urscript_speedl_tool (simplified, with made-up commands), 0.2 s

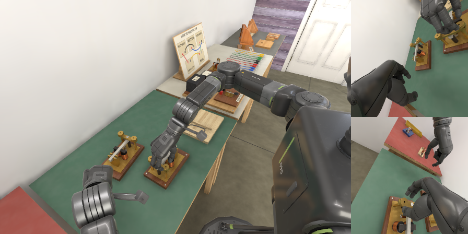R -36 592 403, 0 100 0, -78 0 -63, 30, tips 15 24 124, 24 69 125, 6 70 125, -10 41 66, -21 39 60. L -225 550 282, -32 94 9, 15 14 -98, 25, tips 15 -19 124, 15 -74 125, 6 -44 75, -10 -40 66, -21 -39 60. Base. Camera 713, 0 66 75, 100 0 0

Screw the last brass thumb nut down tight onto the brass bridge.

right: speedl(in_tool([-0.081, 0.028, -0.018, 0.02, 0.00, -0.64]), a=5)
right: rq_move(175)
right: set_thumb([0.000, 0.000, 0.000])
right: set_index([0.000, 0.000, 0.000])
right: set_middle([0.000, 0.000, 0.000])
right: set_ring([0.000, 0.000, 0.000])
right: set_little([0.000, 0.000, 0.000])
left: speedl(in_tool([0.000, 0.000, 0.000, 0.00, 0.00, 0.00]), a=5)
left: rq_move(189)
left: set_thumb([0.000, 0.000, 0.000])
left: set_index([0.000, 0.000, 0.000])
left: set_middle([0.000, 0.000, 0.000])
left: set_ring([0.000, 0.000, 0.000])
left: set_little([0.000, 0.000, 0.000])
set_base([0.000, 0.000, 0.00])
